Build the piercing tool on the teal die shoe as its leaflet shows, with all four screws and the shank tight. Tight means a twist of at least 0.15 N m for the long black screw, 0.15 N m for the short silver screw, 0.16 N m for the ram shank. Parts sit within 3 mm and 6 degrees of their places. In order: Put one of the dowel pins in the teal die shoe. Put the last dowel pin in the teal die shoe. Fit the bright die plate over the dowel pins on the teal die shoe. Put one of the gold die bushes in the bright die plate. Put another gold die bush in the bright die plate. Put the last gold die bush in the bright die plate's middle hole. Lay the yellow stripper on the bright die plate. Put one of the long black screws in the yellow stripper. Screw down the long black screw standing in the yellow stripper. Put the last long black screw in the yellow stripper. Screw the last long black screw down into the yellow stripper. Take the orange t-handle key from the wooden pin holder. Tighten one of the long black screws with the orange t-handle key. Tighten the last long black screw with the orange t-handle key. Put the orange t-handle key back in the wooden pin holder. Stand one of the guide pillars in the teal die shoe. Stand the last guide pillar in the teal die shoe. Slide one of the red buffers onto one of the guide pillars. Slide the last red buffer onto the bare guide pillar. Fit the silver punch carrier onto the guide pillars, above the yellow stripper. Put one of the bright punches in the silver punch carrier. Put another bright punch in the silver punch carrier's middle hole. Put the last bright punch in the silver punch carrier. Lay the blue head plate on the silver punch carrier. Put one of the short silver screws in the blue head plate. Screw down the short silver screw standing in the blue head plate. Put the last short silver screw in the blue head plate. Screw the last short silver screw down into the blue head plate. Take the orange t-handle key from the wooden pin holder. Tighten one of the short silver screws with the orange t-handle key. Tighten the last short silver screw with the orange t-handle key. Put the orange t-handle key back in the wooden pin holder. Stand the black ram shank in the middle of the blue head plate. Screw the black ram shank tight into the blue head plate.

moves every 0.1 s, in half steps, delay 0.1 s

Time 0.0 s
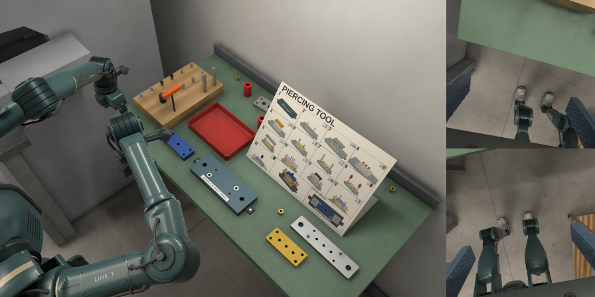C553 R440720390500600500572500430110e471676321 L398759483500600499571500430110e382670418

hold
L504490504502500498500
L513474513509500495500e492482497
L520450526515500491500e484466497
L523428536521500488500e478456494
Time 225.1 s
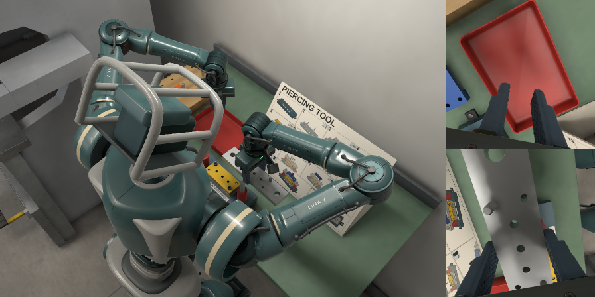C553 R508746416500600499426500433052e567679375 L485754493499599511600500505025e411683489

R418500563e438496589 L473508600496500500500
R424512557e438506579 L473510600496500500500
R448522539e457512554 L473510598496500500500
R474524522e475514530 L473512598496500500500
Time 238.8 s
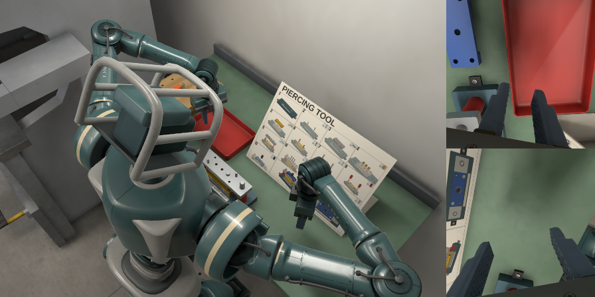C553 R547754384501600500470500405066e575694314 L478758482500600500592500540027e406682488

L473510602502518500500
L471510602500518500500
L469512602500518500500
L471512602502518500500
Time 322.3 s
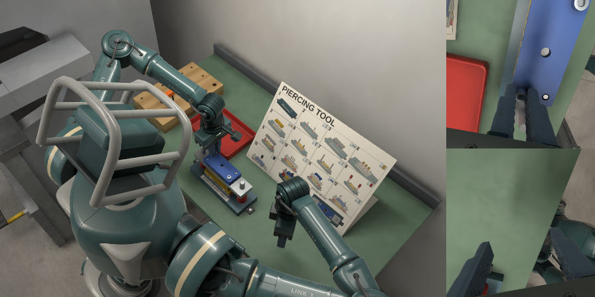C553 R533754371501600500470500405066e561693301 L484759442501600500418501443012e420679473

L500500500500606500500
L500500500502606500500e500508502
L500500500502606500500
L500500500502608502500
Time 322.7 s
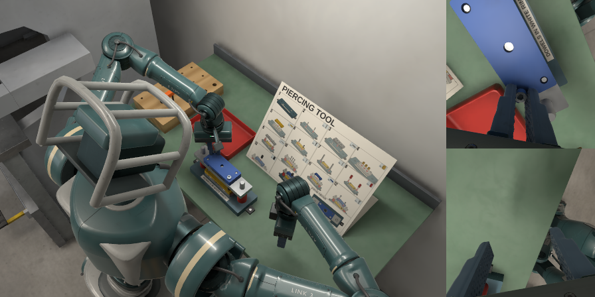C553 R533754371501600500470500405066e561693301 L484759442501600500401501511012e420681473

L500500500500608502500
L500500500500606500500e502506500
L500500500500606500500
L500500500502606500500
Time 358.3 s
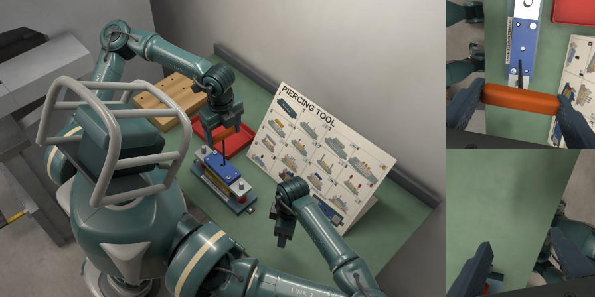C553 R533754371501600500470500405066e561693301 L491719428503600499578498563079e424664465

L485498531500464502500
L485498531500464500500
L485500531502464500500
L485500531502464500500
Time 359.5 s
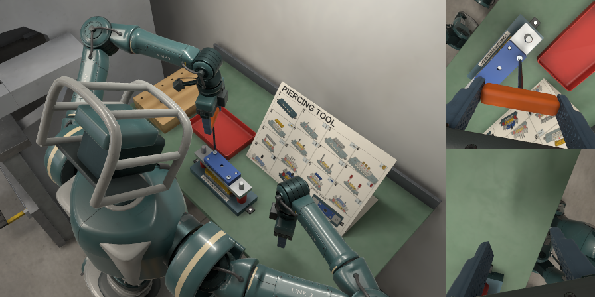C553 R533754371501600500470500405066e561693300 L484720443502600501529499596079e413664468

L500502500
L500512500
L500522498
L500524498
L500520500
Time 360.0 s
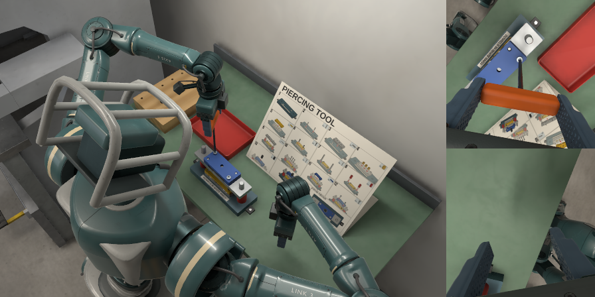C553 R533754371501600500470500405066e561693301 L485724442502600501529499596079e413665468

L500512500500506500500
L500504500502514500500
L500500500502524500500
L500500502500530500500
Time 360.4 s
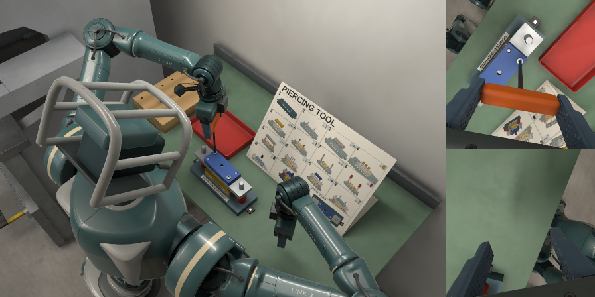C553 R533754371501600500470500405066e561693301 L484726442502600501539499592079e414667469

L500500502500534500500
L500500500502538500500
L500500500502538500500
L500500500500538500500
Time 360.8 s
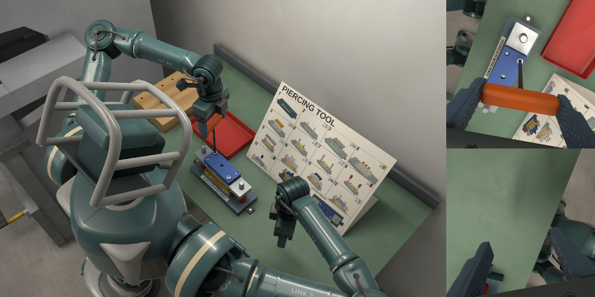C553 R533754371501600500470500405066e561693301 L484726442502600500558499581079e414668470

L500500500502538500500e500502502
L500500500502536500500
L500500500502530500500
L500500500502524500500
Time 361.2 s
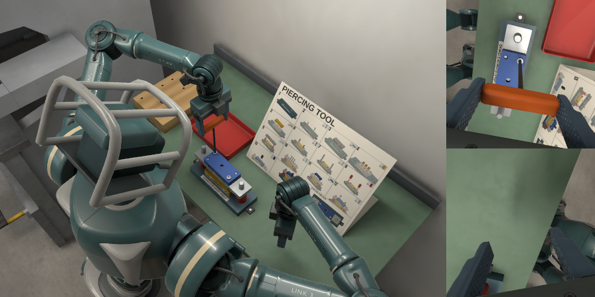C553 R533754371501600500470500405066e561693301 L484726442502600500577499564079e414670471

L500500500502516500500
hold
hold
L500500500502514500500
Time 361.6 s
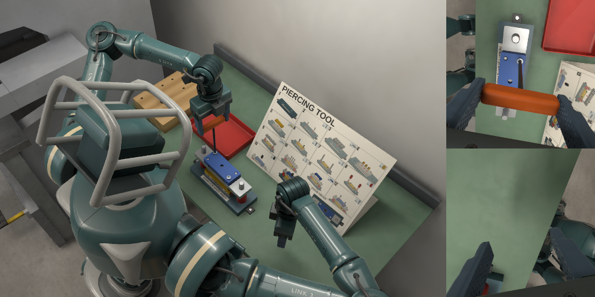C553 R533754371501600500470500405066e561693301 L484726442502600500580499560079e414670471

L500500500502522498500
L500500500502528498500
L500500502502534500500
L500500502502530500500
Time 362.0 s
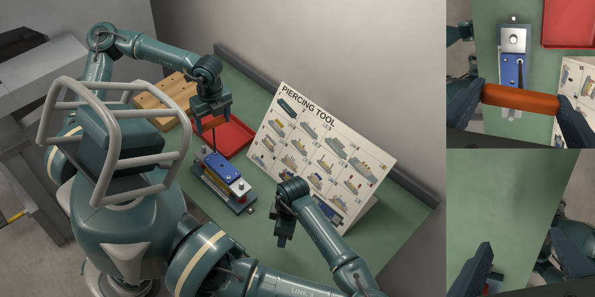C553 R533754371501600500470500405066e561693301 L484726442502600500589499546079e414671471

L500500500502524500500
L500500500500516498500
L500500500500510498500
hold
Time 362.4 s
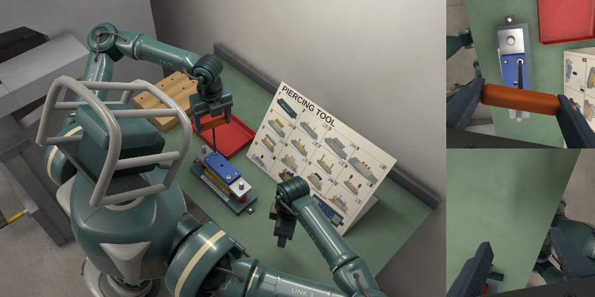C553 R533754371501600500470500405066e561693301 L484726442502600500592499539079e414672471

hold
L500500502502498498500
L500500500502490498500
L502500500500484498500
L502498500500482498500e498490496
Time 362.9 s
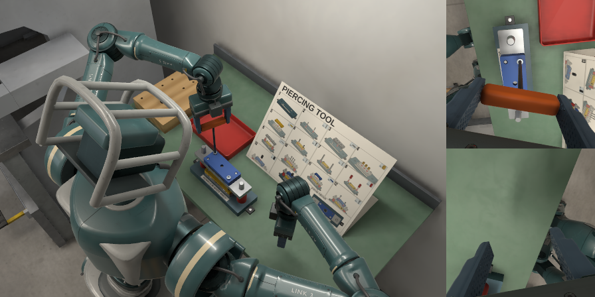C553 R533754371501600500470500405066e561693301 L484726442502600500590498543079e414672471

L502484500
L500468504500496498500
L488466517500496500500
L477474536500494500500
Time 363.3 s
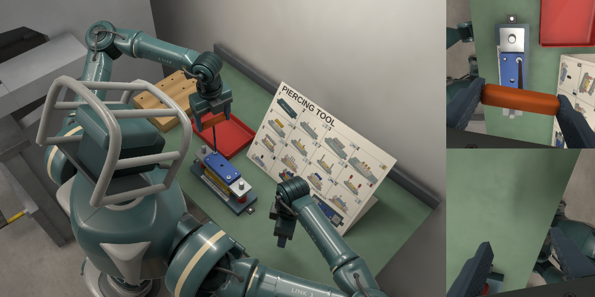C553 R533754371501600500470500405066e561693301 L484722443503600500587498549079e414669470

L462490559500492500500
L451506576500490502500
L444518583500490502500e431524510
L444520583500490500500e431524506
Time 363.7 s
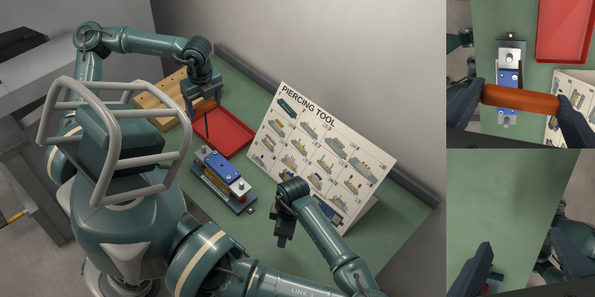C553 R533754371501600500470500405066e561693300 L475720457502600500584498555079e399673473

L446520583500490500500e437528504
L446524583500490500500e445530503
L448528584502490500500e450526499
L448528582502490500500
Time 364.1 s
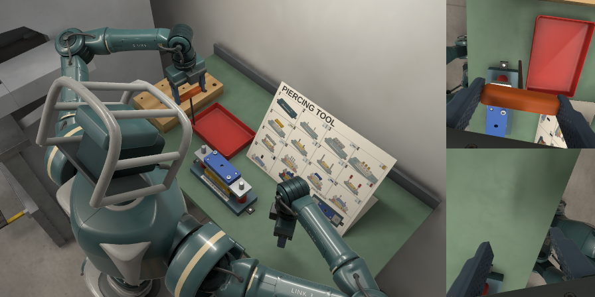C553 R533754371501600500470500405066e561693300 L463725476502600500579498561079e386679473

L446530579500490500500
L448532580500492500500
L451534578502492500500
L455534570502492502500
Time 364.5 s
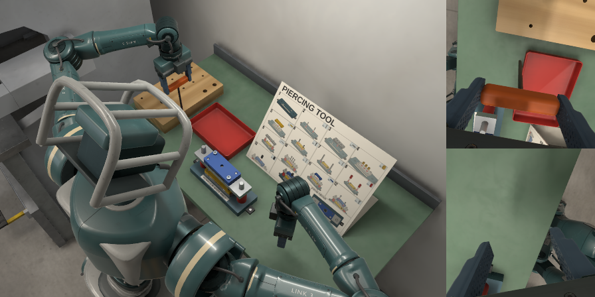C553 R533754371501600500470500405066e561693300 L451733494502600500575498567079e377686473

L467530551500492502500
L479524530
L491514515
hold
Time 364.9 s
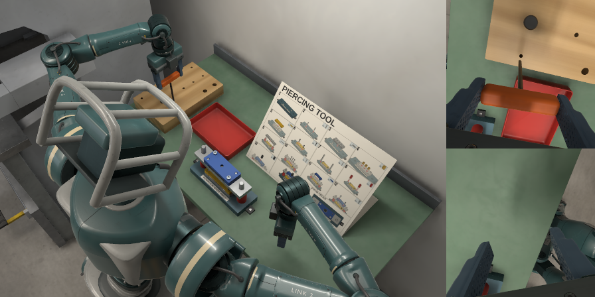C553 R533754371501600500470500405066e561693300 L444739504501600500572499570079e376688473

hold
L500498498500498500500
hold
hold
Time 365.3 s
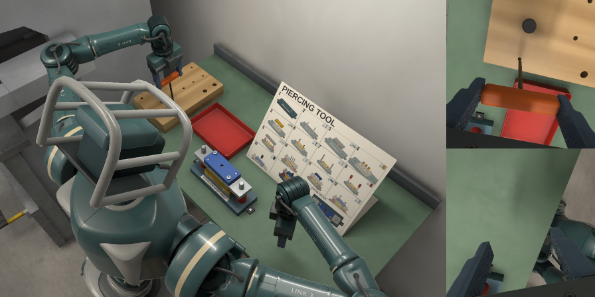C553 R533754371501600500470500405066e561693301 L444739504501600500571499570079e376688473

L502512500
L500524502
L500526500
L500520500e500498500
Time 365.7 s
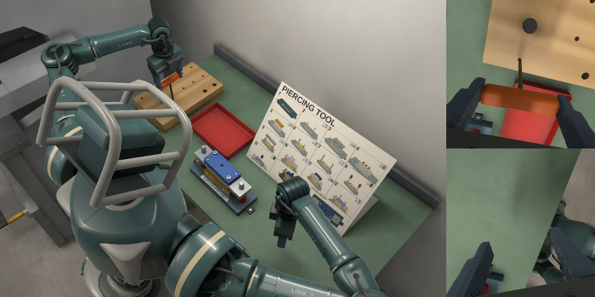C553 R533754371501600500470500405066e561693301 L444742504501600500571499570079e375690473

L500510500
hold
hold
hold
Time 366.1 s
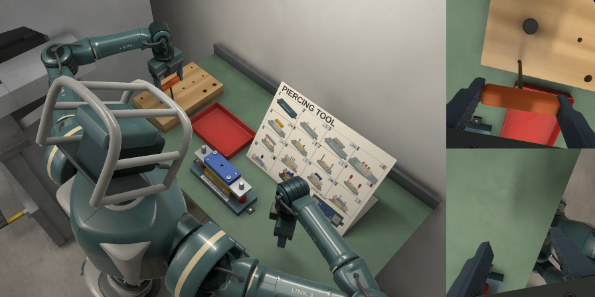C553 R533754371501600500470500405066e561693301 L444744504501600500571499570079e376689473

L500524500
L500546500
L500546500
L500536500
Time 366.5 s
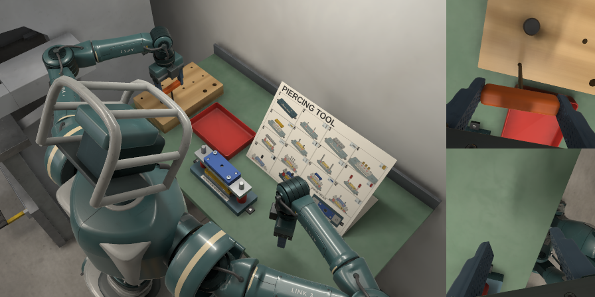C553 R533754371501600500470500405066e561693301 L444752504501600500571499570079e376691473

L500520500
hold
hold
L500502500500500500524
hold
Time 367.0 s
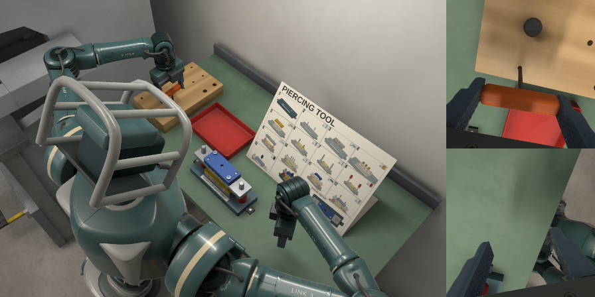C553 R533754371501600500470500405066e561693301 L444754504501600500571499570079e376692473

hold
hold
hold
hold
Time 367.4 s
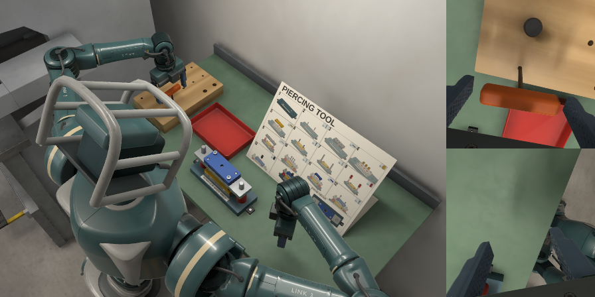C553 R533754371501600500470500405066e561693301 L444754504501600500571499570103e376692473

L500490500
L500472500
L496460504500504500500
L489458511500508502500
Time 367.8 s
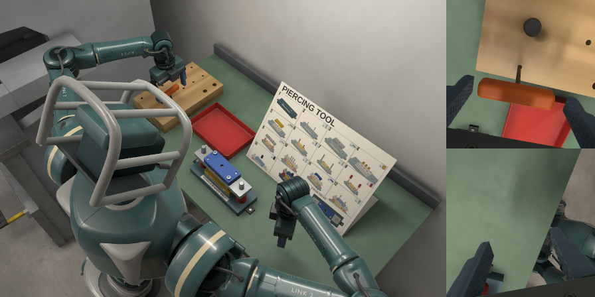C553 R533754371501600500470500405066e561693301 L444750504501600500571499570103e375691473

L476468526500518502460
L460486542500528500460
L455518548500532500460
L460558542502532502460
